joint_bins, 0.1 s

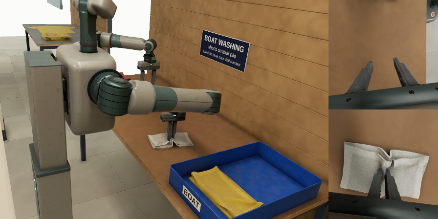R joints 80 -1 -105 86 -100 75 11, 534 121 818, 0 0 -100, -98 21 0, 10. L joints 97 70 -96 111 92 -89 -48, 529 437 1011, 0 0 -100, -100 -2 0, 59. Torso joints 741. Base. Camera -241 -1088 1611, 47 79 -40, 87 -48 8

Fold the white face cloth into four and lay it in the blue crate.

128 128 128 128 128 128 128 16 128 128 128 128 128 128 128 118 128 128 128 128
